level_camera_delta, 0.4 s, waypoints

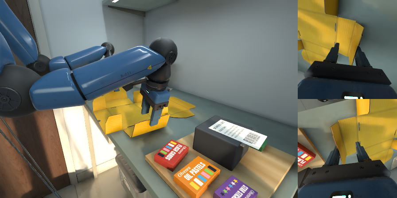R 4 225 449, -14 95 27, -49 -31 82, 50. L -187 224 773, 17 95 -25, -48 31 82, 50. Base. Camera 298, 0 34 94, 100 -1 0

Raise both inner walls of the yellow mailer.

R476468535508500488499 L519468463507500488499 B500500500
